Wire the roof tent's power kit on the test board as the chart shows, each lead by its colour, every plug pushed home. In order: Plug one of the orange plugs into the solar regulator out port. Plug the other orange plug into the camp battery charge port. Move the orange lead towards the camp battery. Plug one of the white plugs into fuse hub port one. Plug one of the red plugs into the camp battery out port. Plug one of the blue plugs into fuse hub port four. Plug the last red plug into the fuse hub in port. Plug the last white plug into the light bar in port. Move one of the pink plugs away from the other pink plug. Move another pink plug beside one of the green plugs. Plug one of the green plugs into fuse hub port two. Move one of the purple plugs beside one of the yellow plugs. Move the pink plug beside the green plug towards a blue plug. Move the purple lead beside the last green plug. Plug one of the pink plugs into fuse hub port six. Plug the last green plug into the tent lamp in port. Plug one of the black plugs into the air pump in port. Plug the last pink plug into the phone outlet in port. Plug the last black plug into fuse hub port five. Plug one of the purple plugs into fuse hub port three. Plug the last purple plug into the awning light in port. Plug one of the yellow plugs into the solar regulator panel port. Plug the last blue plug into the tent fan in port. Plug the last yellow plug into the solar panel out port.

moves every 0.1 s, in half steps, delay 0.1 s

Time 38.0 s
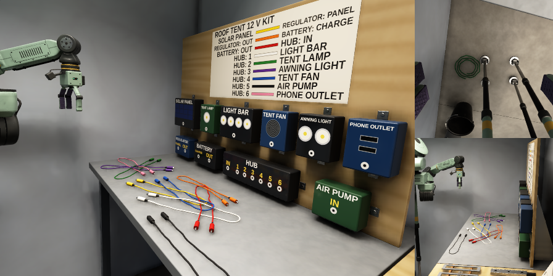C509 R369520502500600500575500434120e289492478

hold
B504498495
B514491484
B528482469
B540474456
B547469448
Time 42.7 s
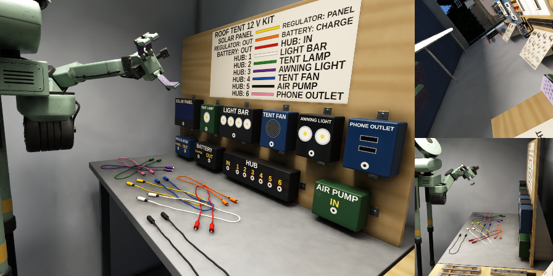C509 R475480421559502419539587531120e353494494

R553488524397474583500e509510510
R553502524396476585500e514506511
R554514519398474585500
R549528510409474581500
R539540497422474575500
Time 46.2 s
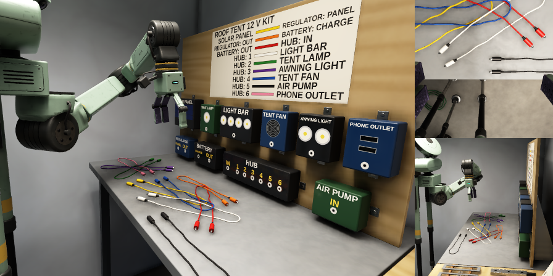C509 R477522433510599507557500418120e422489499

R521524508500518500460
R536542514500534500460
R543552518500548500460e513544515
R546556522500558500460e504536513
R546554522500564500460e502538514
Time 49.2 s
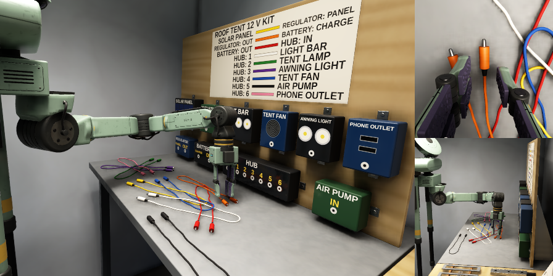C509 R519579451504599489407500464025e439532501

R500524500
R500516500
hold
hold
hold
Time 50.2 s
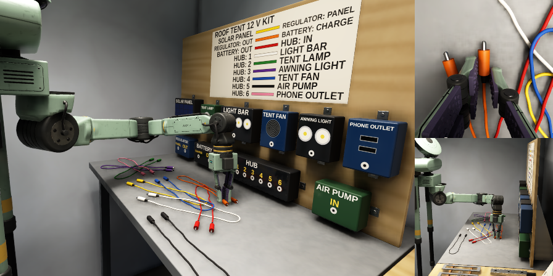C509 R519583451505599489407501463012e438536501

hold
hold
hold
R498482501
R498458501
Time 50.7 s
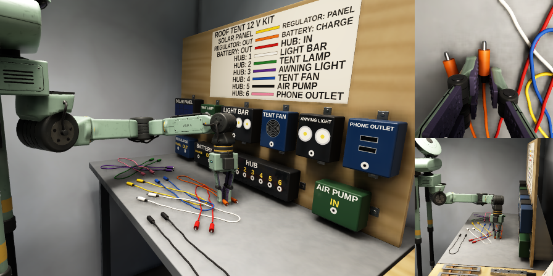C509 R519582451504599489407500463011e438535501

R499422502500490500500e502452501
R498392507500478500500e501436502
R491382526500470500500e487438506
R481388549500466500500e474440510
R467418579498462501500e440436522
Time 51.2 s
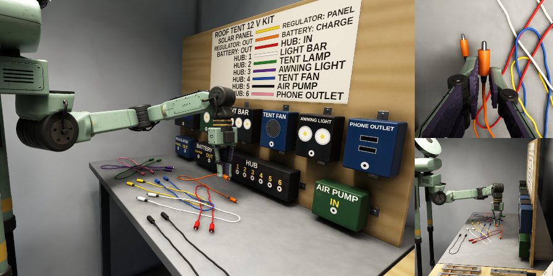C509 R517557456507599490416501446011e436521503

R459442602498458501500e420438526
R451468615500456500500e412464528
R451484615501456502500e419490524
R449490617501454502500e423498521
R447492618500452500500e425498516
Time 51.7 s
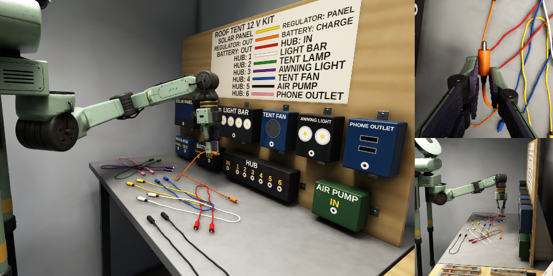C509 R505548484510599493443500418011e415514509

R446492614502454499500e426494512
R446494614502452499500e431494508
R448494614501452502500e439494504
R446496614501452502500e446494501
R446496612500452500500e450496500
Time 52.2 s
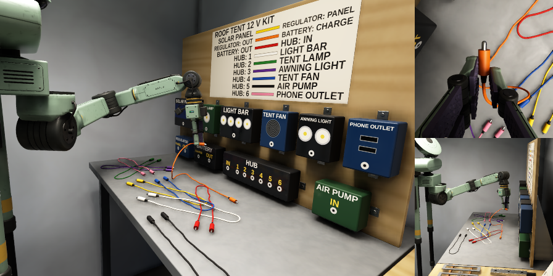C509 R491546514512599497482500402011e398512511

R445496610502452499500e454496499
R444496613502454499500e462496499
R442498613501456502500e470492496
R438500614501456502500
R438502614502456499500
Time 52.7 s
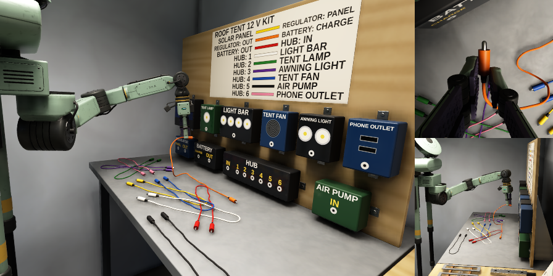C509 R478545540512599502519499402011e389512511

R438510613502458499500e483502499
R439524610502460501500e492504500
R451556594502466501500e495522504
R467586577502470499500e498542507
R487600546502480499500e495544506
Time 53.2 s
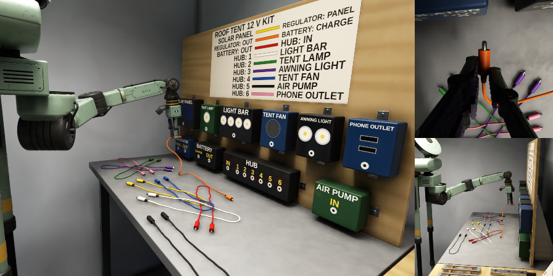C509 R462555569510599506554499416011e386516511

R500590521502490499500
R506566505
R504540501
R502518499
hold
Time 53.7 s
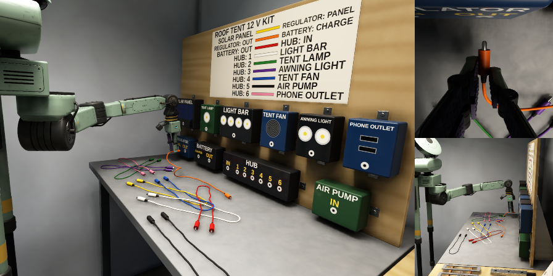C509 R462570571510599507557500418011e386523512

R502500499
hold
hold
hold
hold
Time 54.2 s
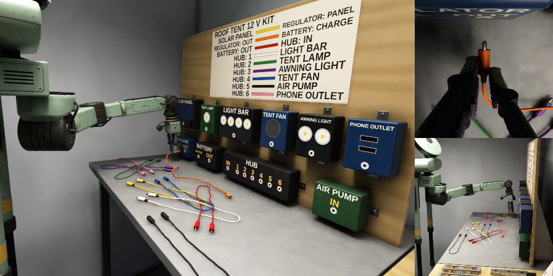C509 R463570571510599507557500418011e386523512

hold
hold
hold
hold
hold
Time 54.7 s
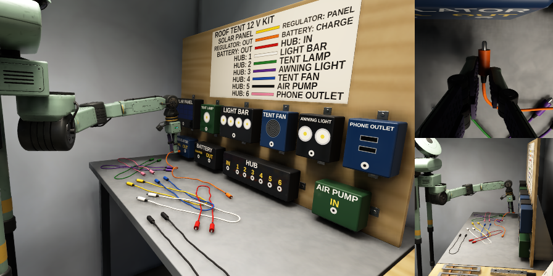C509 R463570571510599507557500418011e386523512

R506500507
R514500512499500502500
R519500513
R518500511
R514500511
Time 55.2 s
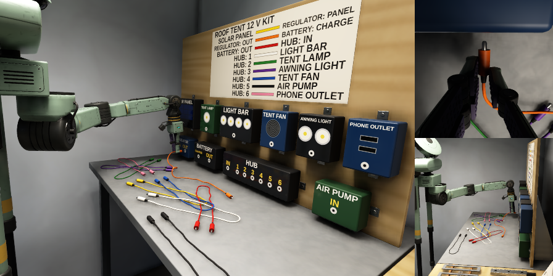C509 R466570574509599506557500418011e392523512

R513498509502500499500
R513500509
R512500507503500497500
R513500509505500494500
R513500509504500493500
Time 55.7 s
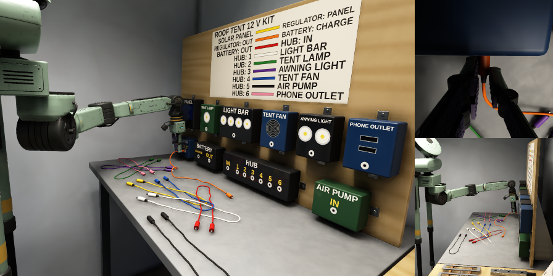C509 R468570575510599507557500418011e395523512

R513498509505500494500
R513498509505500494500
R510498505
hold
hold
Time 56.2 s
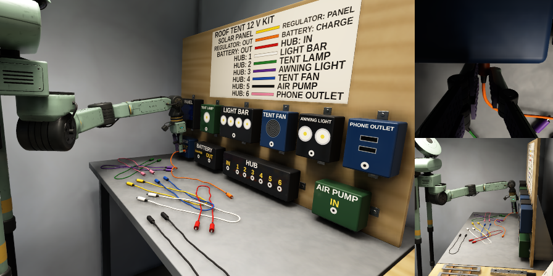C509 R469571576512599508557500418011e394524512

R502498501501500498500
R500500500500500500512
R498500501
hold
hold
hold
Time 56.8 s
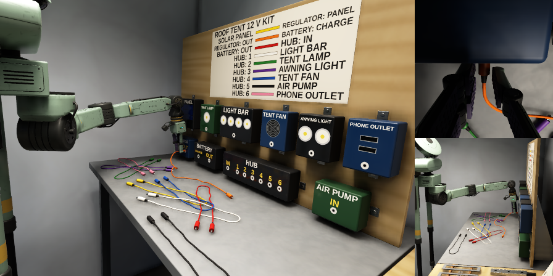C509 R469571576512599508557500418023e394524512

hold
R499496498
R494484493501500498500
R486464489501500498530e472478496
R477428486501504498500
R473402479500510500500
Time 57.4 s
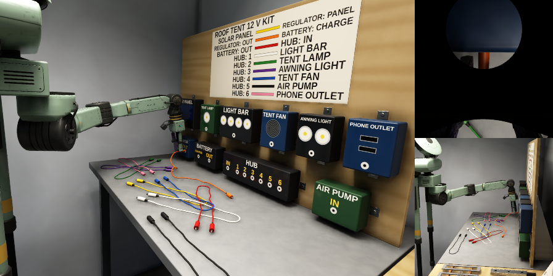C509 R467567575513599509557500418024e391522512

R463396459500520500500
R458418437498530501500e442464488
R460464414498538501500e425488487
R473506395499542502500e425514487
R499530385499546502500e450524492
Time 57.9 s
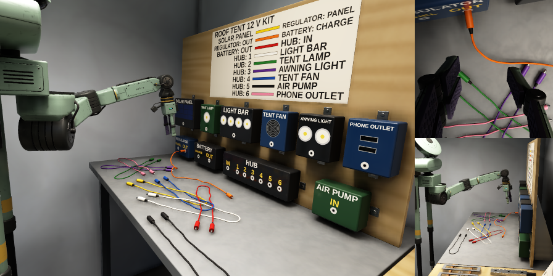C509 R458547559515599507536501407053e374514509

R530530383497548503500e483524499
R552526388496548501500e510520505
R564524393496550501500e530516510
R566522399496550501500e543514512
R570520398499552502500e554514513
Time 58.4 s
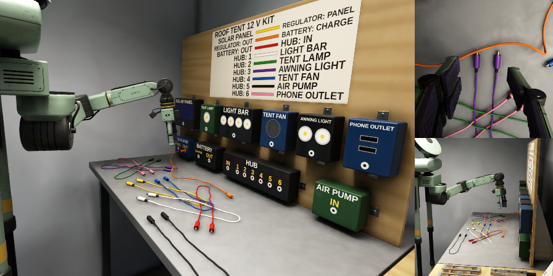C509 R467554531515599500495501400053e376519510

R570520400501552502500e558514512
R568520400498552501500e565508510
R568520400498552501500e571510508
R568520400500550500500e575506505
R568520400500548500500e578506502
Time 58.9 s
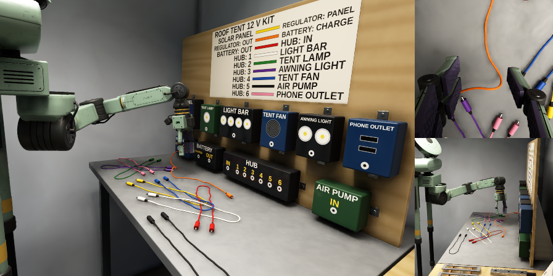C509 R483558508512599494455500411053e389521512

R569518402500546500500e585508498
R573520401498546501500e594510493
R577522400500546500500e600510487
R582524405500542500500e604506479
R585526414500538500500e605508473
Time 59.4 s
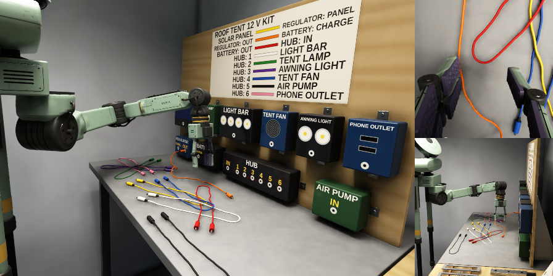C509 R504564480507599490419500441053e418523510

R583526436500530500500e595508470
R572526456499522498500e577508471
R553520474499512498500
R534512488501506498500
R516504497
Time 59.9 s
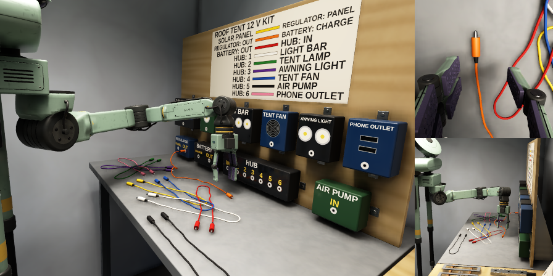C509 R521570467504599489409499459053e435524503

hold
hold
hold
hold
R502510501500500500470
R502522501
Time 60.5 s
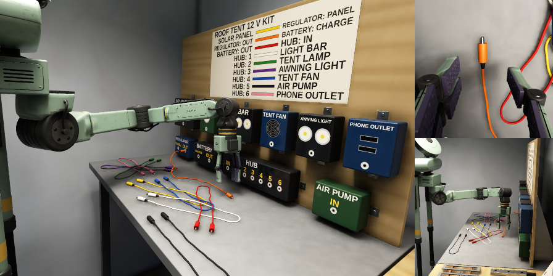C509 R523570466505599489409500459053e436524503

R502538501
R502546499
R502544499
R500536500
R500524500
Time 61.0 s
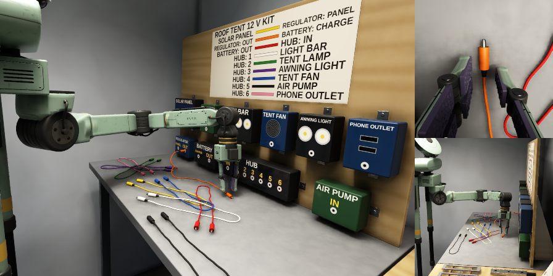C509 R524580466505599489409500459023e436530503

R500514500498500501476e496502501
hold
R498504501500500500500
hold
hold
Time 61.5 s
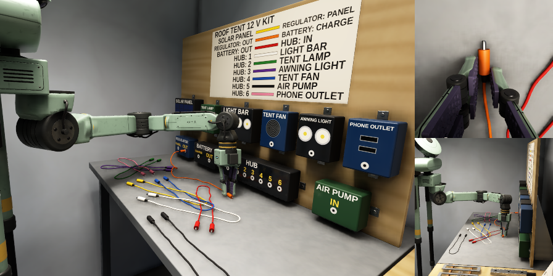C509 R524582466505599489409500460012e436531503

R500502500
hold
hold
hold
hold
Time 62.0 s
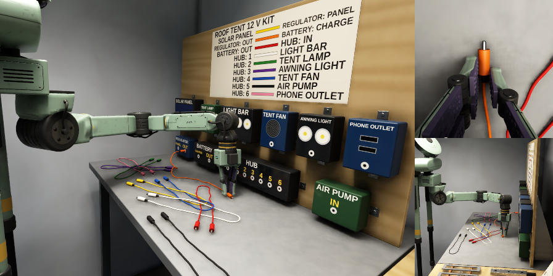C509 R524582466505599489409500460011e436531503

R500486500
R500466500500498500500
R497432503500486500500
R491406511500474500500e492448502
R477398528500464500500e472444510
R464408546500456500500e456448515
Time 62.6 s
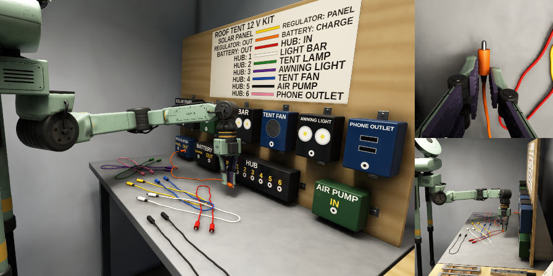C509 R523568468507599490414501449011e433522504

R450428565498450501500e438464523
R444452577499448502500e432476522
R444470584499448502500e431484521
R449476588501448502500e432484516
R452478591500446500500e437486513
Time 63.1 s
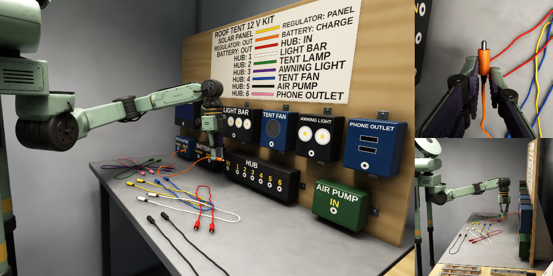C509 R509553486510599493445500416011e416515509

R457482592500446500500e442486509
R457486594500444500500e443486506
R457488594501444502500e451488504
R457490592501446502500e457490502
R453488595502446501500e456488500
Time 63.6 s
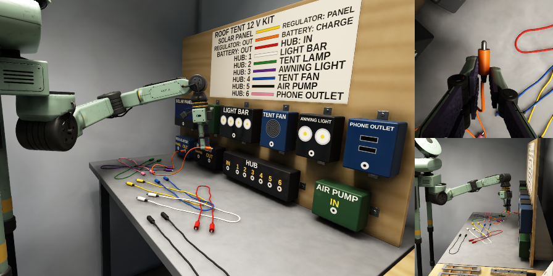C509 R498549510512599498491499400011e402512511

R451490594502446499500e456492500
R449492595500446500500e460492499
R449506595500450500500e465496500
R450524592502452501500e469506501
R460556577502456501500e474524504
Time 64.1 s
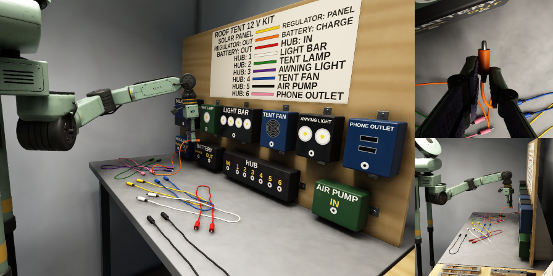C509 R485548534511599504537499407011e393511511

R478584552500462500500e483538505
R494594529500476500500e489542505
R503580512
R505558503502498499500
R502536499
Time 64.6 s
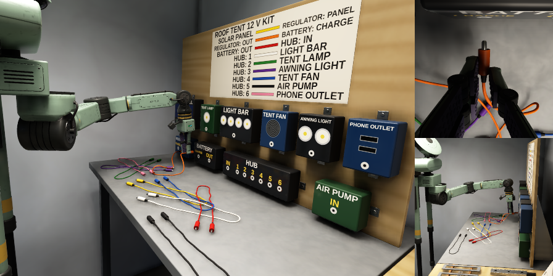C509 R481568544510599506557500418011e390521512

R500516500
hold
hold
hold
R508498506
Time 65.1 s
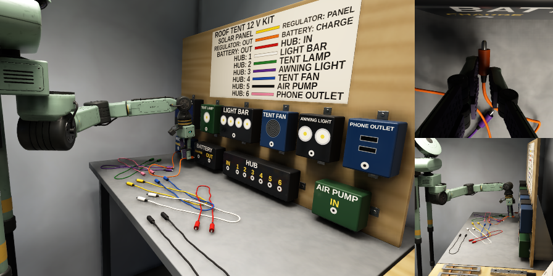C509 R481571544510599507558500418011e390522512

R515496510
R519498513
R516498512
R515500510
R513500509
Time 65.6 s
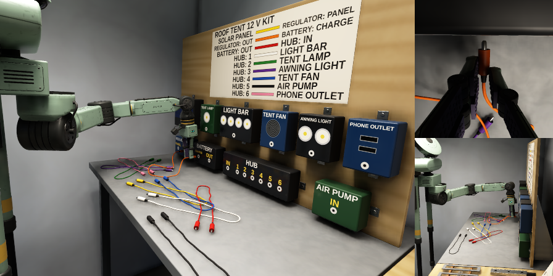C509 R485570547510599507558500418011e394522512

R513500509
R512500507501502498500
R513500509503502495500
R513500509505500494500
R513500509505500494500e500494500
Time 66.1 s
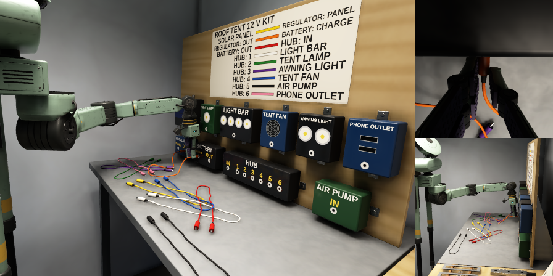C509 R487570548510599507557500418011e397522512

R515500508505500494500
hold
hold
R505500503501500498500
R500500500500500500512
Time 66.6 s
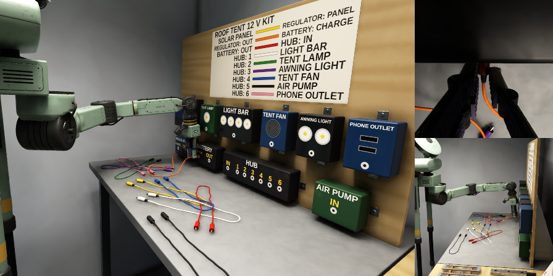C509 R488571549511599508557500418011e397521512

hold
R500500500
hold
R498498499
R493486496501500498500
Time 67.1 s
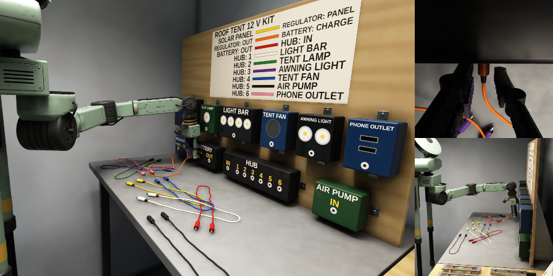C509 R488571549512599508557500418023e397521512

R487466491501500498530
R479432485501504498500
R473408479500510500500e477454494
R460410464497524505500e468450491
R448432445496538507500
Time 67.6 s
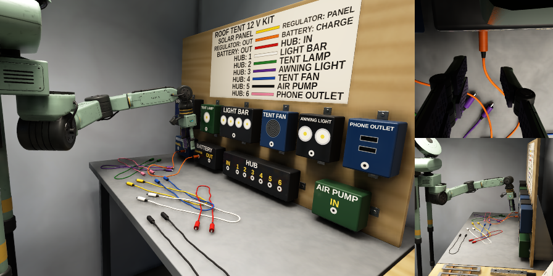C509 R483556545513599509553500415042e392516512

R438480433494546508500
R433518424495550510500
R435544423497552511500e438526494
R437554423497552511500e443524492
R435560421497552511500e443530490
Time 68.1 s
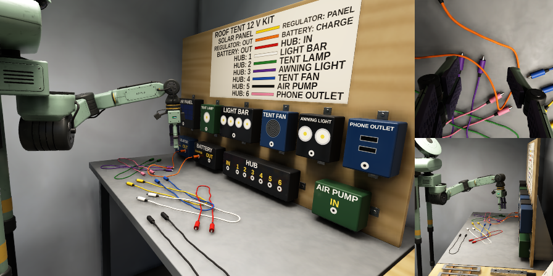C509 R467555527507600502513501401053e378515510

R438558427497548511500e449534490
R445554433498540509500e455528488
R453544441498530507500
R467532458497518505500
R480520475
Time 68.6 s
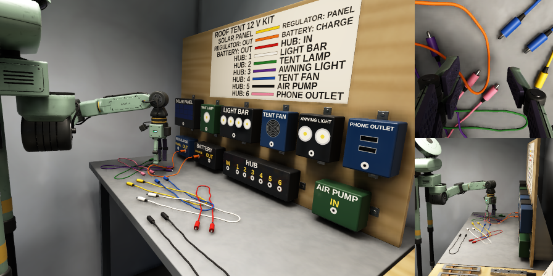C509 R452569509500600500478501402053e363523506

R490510488
hold
hold
R502502499
hold
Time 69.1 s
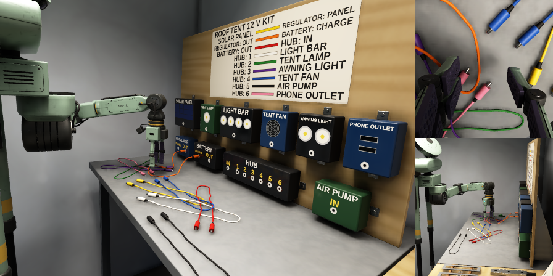C509 R451570508500600500478500403053e362524506

hold
R507504502500498500464
R514512504500492500500
R523524506502484499500
R525534507502478499500
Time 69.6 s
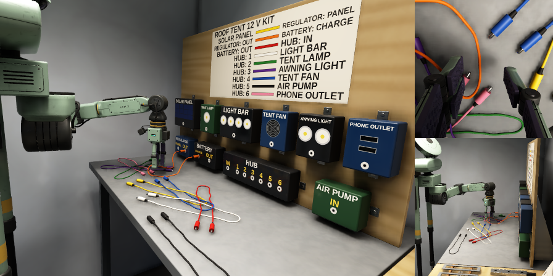C509 R453572508500600500481500402042e364524507

R518538505500480500500
R512540505499484498500
R505534503e500512500
R502528501
R500518500
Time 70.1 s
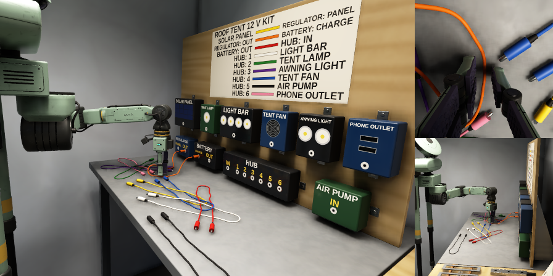C509 R457581510500600500494500400017e367529508

R500510500500500500482
R500504500
hold
hold
hold
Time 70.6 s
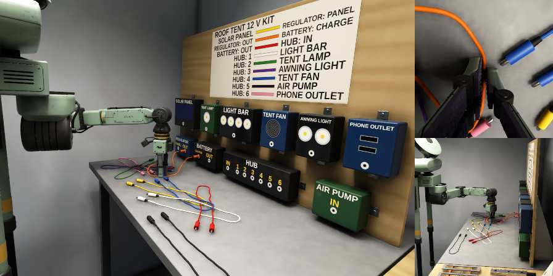C509 R457583509500600500494500400003e367530508

hold
hold
hold
hold
hold
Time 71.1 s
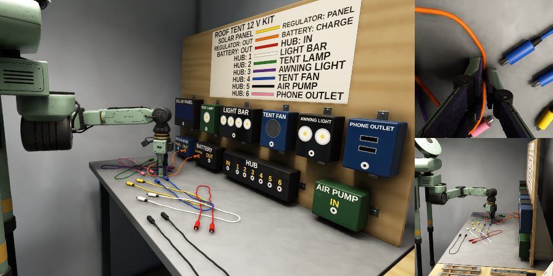C509 R457583509500600500494500400003e367530508

R502488499
R504470499500498500500
R510446499500496500500
R516424499500492500500
R527414500500490500500e533448507
R539416499500490500500e542438506
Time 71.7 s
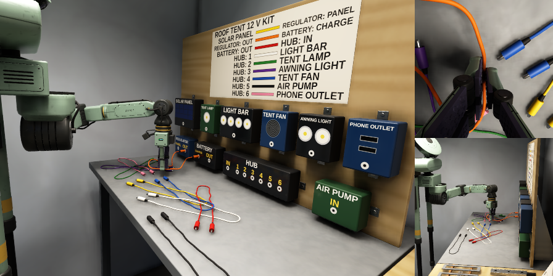C509 R459571509500600500498500400003e371522509

R558426497500488500500e557422504
R572444495500488500500e570430502
R584464496500486500500e580452503
R591484496500486500500
R591506496502486499500
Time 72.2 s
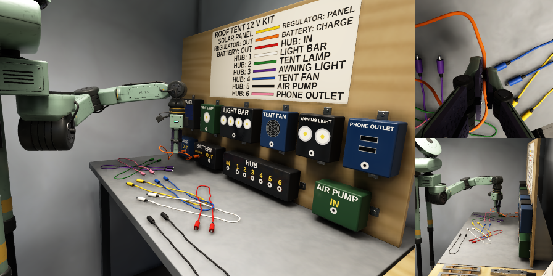C509 R477556508500600499509500400003e390508510

R591524496501486498500
R580546495501488498500
R568564496501488498500e563526500
R551578497502488499500e546534501
R537584499499490498500e530536502
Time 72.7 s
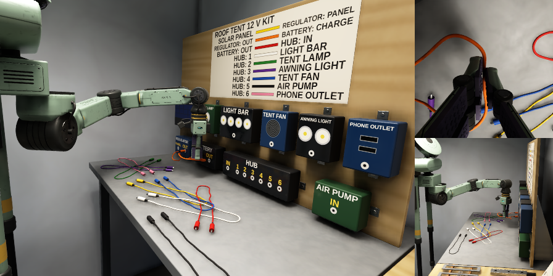C509 R497566507500600500521500402003e409513510

R525574499499494498500
R515560500501496498500
R510542499
R506528500500498500515
R502512499
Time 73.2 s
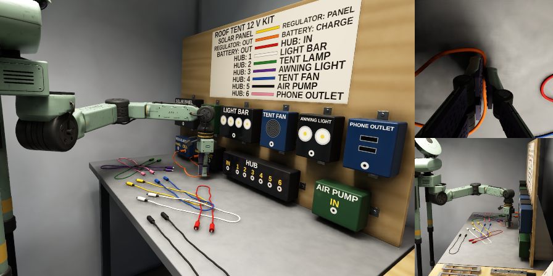C509 R503581507500600500525500403003e412520511

R500504500500500500500
hold
R500500500
hold
R500498500
R500486500
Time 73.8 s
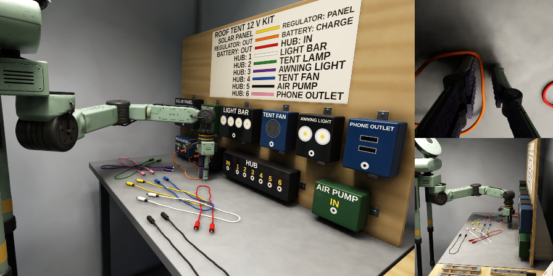C509 R503582507500600500526500403018e412520511

R500472500500500500536
R500454500
R500444500e501466496
R500452500
R500468500
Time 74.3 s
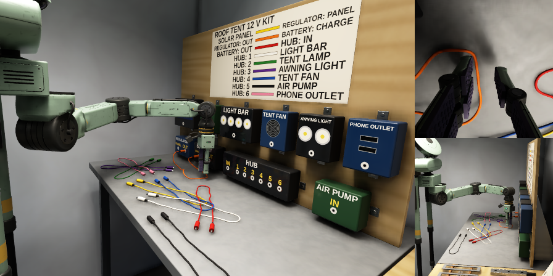C509 R503574507500600500526500403028e412516510

R500488500
R500496500
hold
hold
R487500500500492500500
